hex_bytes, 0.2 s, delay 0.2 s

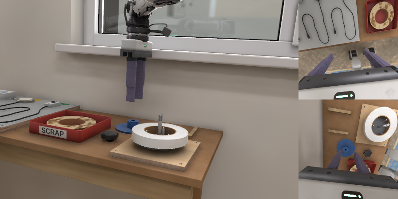R -36 145 824, -1 100 -1, -37 -1 -93, 49. L -475 73 732, 0 100 0, 93 0 -37, 128. Base. Camera 253, 1 18 98, 100 -6 0

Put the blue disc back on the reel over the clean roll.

8047FE8A18008008009E1800800800800800800000800800800
